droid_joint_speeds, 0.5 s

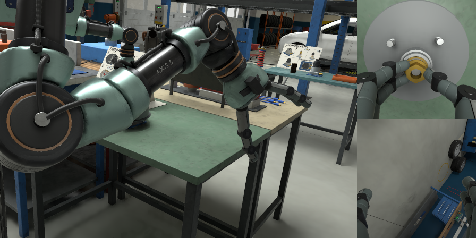R joints -16 31 138 7 -79 22, 460 -327 291, 69 -16 -71, 72 7 69, 126, tips 0 -75 145, 12 74 146, -12 74 147. L joints -4 57 85 57 -83 -155, 395 556 147, -1 0 -100, 87 49 -1, 19, tips 0 18 145, 12 -18 146, -12 -18 146. Torso joints 886. Base. Camera 26 -798 490, 40 86 -31, 91 -40 8

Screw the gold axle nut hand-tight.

[0.00, 0.01, 0.00, 0.00, 0.00, 0.01, 0.00, 0.000, 0.000, 0.000, 0.000, 0.000, 0.000, 0.000, 0.000, 0.000, -0.03, 0.02, 0.02, 0.03, 0.03, -0.26, 0.96, 0.000, 0.044, 0.026, 0.000, -0.035, 0.016, 0.000, -0.033, 0.014, 0.000, 0.000, 0.000, 0.000]
